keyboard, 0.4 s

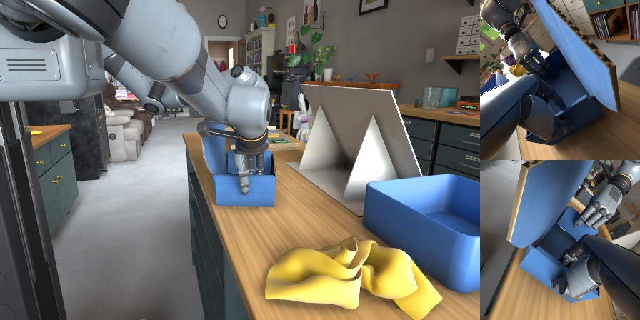R 10 248 650, 1 100 1, 6 -1 100, 3, tips 17 37 123, 24 56 124, 6 56 123, -13 56 120. L 23 232 852, 0 100 0, 4 0 100, 9, tips 22 -30 123, 25 -67 126, 6 -44 75, -13 -40 67. Base. Camera 1096, 0 27 96, 100 1 0

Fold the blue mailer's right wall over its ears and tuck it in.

R> x3 thumb -1 0 1 ring 0 1 0 L> f5 w1 x9
